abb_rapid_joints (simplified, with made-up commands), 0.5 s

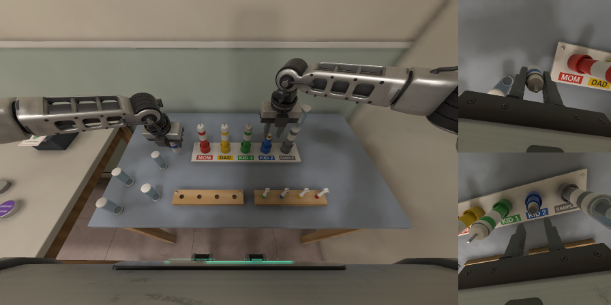R joints 83 35 -96 90 -96 80 -123, 480 -151 136, 1 0 -100, -1 -100 0, 34. L joints 79 48 -102 104 -115 65 -119, 470 205 89, 24 -1 -97, -3 -100 0, 27. Torso joints 454. Base. Head 0 54. Camera 113 0 537, 58 0 -81, 0 -100 0
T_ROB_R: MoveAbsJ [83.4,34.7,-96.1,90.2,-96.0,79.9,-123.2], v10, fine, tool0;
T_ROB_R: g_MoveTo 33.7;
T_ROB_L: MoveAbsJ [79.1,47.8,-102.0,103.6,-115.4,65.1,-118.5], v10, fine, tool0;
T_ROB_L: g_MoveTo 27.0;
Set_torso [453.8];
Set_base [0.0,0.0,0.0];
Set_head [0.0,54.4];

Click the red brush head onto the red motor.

T_ROB_R: MoveAbsJ [84.7,50.0,-99.6,113.0,-98.7,78.8,-115.4], v200, fine, tool0;
T_ROB_R: g_MoveTo 30.8;
T_ROB_L: MoveAbsJ [79.9,32.0,-99.6,105.7,-118.4,73.1,-104.2], v300, fine, tool0;
T_ROB_L: g_MoveTo 18.1;
Set_torso [452.6];
Set_base [-0.1,0.0,0.0];
